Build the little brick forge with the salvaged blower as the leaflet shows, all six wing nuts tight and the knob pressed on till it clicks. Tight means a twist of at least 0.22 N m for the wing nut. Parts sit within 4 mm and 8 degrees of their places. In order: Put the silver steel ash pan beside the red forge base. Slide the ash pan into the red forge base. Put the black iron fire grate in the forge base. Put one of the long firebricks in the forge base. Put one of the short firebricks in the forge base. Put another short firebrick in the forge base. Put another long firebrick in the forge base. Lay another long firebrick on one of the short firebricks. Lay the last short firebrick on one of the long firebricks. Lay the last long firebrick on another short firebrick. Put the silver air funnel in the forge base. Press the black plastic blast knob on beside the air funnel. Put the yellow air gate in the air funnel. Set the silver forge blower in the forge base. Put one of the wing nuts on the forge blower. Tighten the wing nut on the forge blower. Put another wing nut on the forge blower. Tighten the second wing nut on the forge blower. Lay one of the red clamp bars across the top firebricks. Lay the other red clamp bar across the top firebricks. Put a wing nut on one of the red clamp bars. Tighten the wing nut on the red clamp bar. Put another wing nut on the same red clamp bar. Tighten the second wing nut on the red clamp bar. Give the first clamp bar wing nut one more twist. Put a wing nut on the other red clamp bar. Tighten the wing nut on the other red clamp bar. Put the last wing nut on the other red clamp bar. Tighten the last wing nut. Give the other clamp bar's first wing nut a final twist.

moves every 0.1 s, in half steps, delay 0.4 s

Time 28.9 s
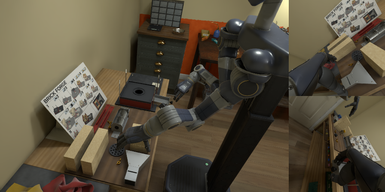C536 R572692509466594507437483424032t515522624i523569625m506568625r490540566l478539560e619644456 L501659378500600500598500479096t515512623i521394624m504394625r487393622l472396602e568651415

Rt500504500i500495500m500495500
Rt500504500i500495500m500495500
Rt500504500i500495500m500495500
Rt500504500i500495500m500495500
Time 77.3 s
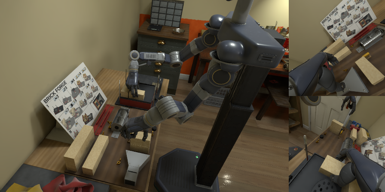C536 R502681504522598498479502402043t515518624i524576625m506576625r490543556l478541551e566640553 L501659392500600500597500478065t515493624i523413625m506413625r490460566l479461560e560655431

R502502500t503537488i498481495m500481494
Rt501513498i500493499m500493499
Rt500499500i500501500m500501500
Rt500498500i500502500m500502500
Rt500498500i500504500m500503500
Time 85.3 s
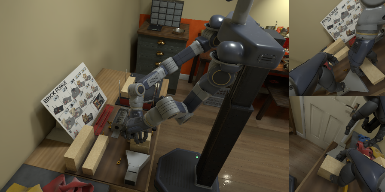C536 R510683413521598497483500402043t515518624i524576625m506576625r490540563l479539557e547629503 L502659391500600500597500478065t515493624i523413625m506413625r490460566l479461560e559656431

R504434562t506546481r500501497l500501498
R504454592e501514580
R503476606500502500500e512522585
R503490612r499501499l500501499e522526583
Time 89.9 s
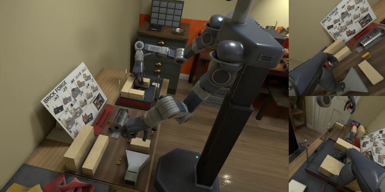C536 R511679539522597497479501402043t517517624i523576625m505575625r490543555l478542551e577639564 L502659391500600500597500478065t515493624i523413625m506413625r490460566l479461560e560655431

hold
R502500498
hold
hold
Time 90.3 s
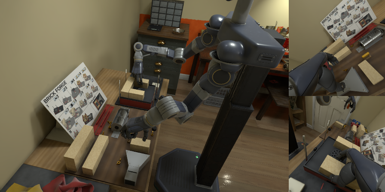C536 R509681540522597497479501402043t516517624i523575625m505575625r490543555l478542551e575638564 L502659391500600500597500478065t515493624i523413625m506413625r490460566l479461560e560655431

R502502500t502536489i498481496m500482495
Rt500513498i499494499m500494499
Rt500499500i500501500m500501500
Rt500498500i500502500m500502500
Rt500498500i500503500m500503500
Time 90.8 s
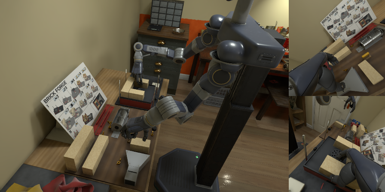C536 R509681540522597497479501402043t516517624i523575625m505575625r490543555l478542551e575638564 L502659391500600500597500478065t515493624i523413625m506413625r490460566l479461560e560655431

Rt500497500i500504500m500504500
Rt500489499i500511500m500511500r500499504l500498504
R502498498t500491500i500509500m500508500l500499503
Rt500495500i500504500m501505500r500498507l501498506
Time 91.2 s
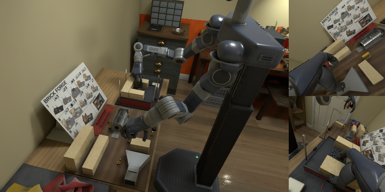C536 R509681540522597497479501402047t516514624i523577625m505577626r490543555l478542551e575638564 L502659391500600500597500478065t515493624i523413625m506413625r490460566l479461560e560655431

Rt500501500r500499504l501500503
Rr500500502l500500503
Rr500500502l500500502
Rr500499503
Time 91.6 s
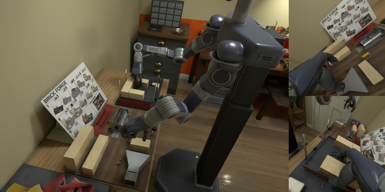C536 R509681540522597497479502402065t516506624i523586626m506586626r490542558l478540554e575638564 L502659391500600500597500478065t515493624i523413625m506413625r490460566l479461560e560655431

hold
Rr500500502l500500501
R502494500 L498500500t500503500i500497500m500497500
R504468502500502500500 L472506504
R504442506500508502500l501499501 L440512508t500502500e469486514
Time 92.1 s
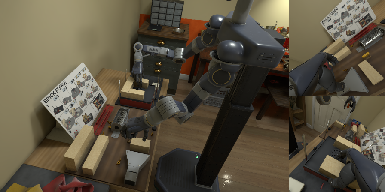C536 R509681540522597497479502402064t515507624i523586626m506586626r490540564l478540558e575638564 L502659391500600500597500478065t515493624i523413625m506413625r490460566l479461560e560655431

R509446515502520506500 L421516511e459480517
R514462525504530506500 L411516514
R516474531505534508500e545512509 L411516514500498500500
R516478531507536508500 L409518512
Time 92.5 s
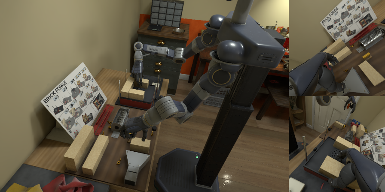C536 R509678540522597497478502402064t515507624i523586626m506586626r490540566l478540559e575638565 L499660392500600500597500478069t515495624i523411625m507411625r490460566l479461560e559655431

R516480531507536508500 L409518512
R516478531505536508500 L409518512
R516478531505536508500 L407518512
R514480529507536508500 L407518512e454464499
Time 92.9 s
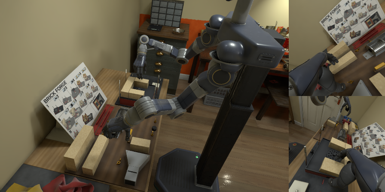C536 R511669545516599496459503409064t515507624i523586626m506586626r490540566l479539560e583639567 L480664395501600500598499478070t515496624i523411625m507411625r490460566l479461560e549650434

R516480529507536508500 L411516512e454462495
R516480531507536508500 L415516512e457462489
R516480531507536508500 L428512509498498504500
R514480527505534508500 L448508505
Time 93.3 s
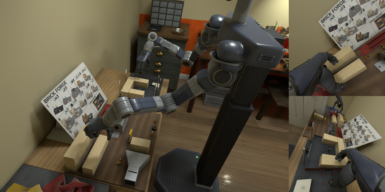C536 R514665553509599496435503424064t515507624i523586626m506586626r490540566l479539560e593644565 L459668398501600500598499478070t515496624i523411625m507411625r490460566l479461560e539644433

R509488515502520506500 L474504502500498502500
hold
hold
L502500500
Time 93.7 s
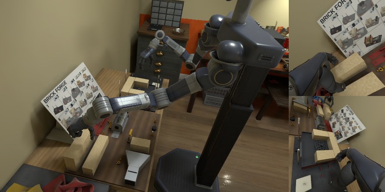C536 R517661560503600499416502445064t515507624i523586626m506586626r490540566l479539560e600648562 L440672401501600500598499478070t515496624i523411625m507411625r490460566l479461560e529635431

L502504500
L502524498
L504544498
L504548498
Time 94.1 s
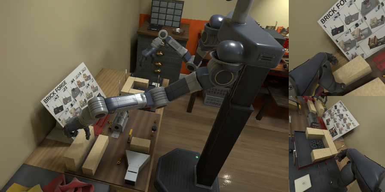C536 R517659562500600500412500453064t515507624i523586626m506586626r490540566l479539560e601649560 L437672401500600500598500479070t515496624i523411625m507411625r490460566l479461560e527634430

L502538498
L502520498
R504498500
hold
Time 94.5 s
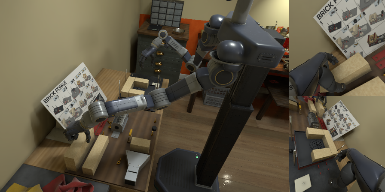C536 R517659562500600500412500453064t515507624i523586626m506586626r490540566l479539560e601649560 L437679401500600500598500479070t515496624i523411625m507411625r490460566l479461560e529635429

hold
Lt500495500i500504500m500504500
Lt500494500i500505500m500505500
Lt500494500i500505500m500505500
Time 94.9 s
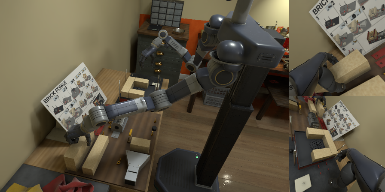C536 R518659562500600500412500453064t515507624i523586626m506586626r490540566l479539560e601649560 L437683401500600500598500479070t515496624i523411625m507411625r490460566l479461560e530636428

Lt500495500i500505500m500505500
Lt500495500i500505500m500505500
Lt500496500i500505500m500505500
Lt500496500i500505500m500505500
Lt500496500i500505500m500505500
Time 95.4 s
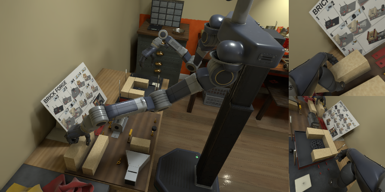C536 R518659562500600500412500453064t515507624i523586626m506586626r490540566l479539560e601649560 L437683401500600500598500479060t515490624i523415625m506415625r490460566l479461560e530636429

Lt500496500i500505500m500505500
Lt500499500i500501500m500501500
Lt501482497i499508499m500508498r500500499l500499499
Lt503465490i499517496m499516494r500500497l500500497
